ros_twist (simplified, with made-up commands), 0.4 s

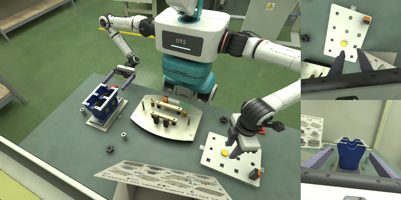R 346 -334 131, 100 9 0, 9 -100 0, 128. L 434 360 140, 0 -1 -100, 86 50 -1, 41. Base. Camera 818 277 796, -53 -40 -75, -51 85 -8

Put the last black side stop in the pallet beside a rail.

right_twist: {linear: {x: 0.000, y: 0.000, z: 0.000}, angular: {x: 0.00, y: 0.00, z: 0.00}}
right_gripper: {position: 0.128}
left_twist: {linear: {x: 0.027, y: 0.245, z: -0.031}, angular: {x: 0.01, y: -0.01, z: -0.90}}
left_gripper: {position: 0.044}
cmd_vel: {linear: {x: 0.000, y: 0.000}, angular: {z: 0.000}}
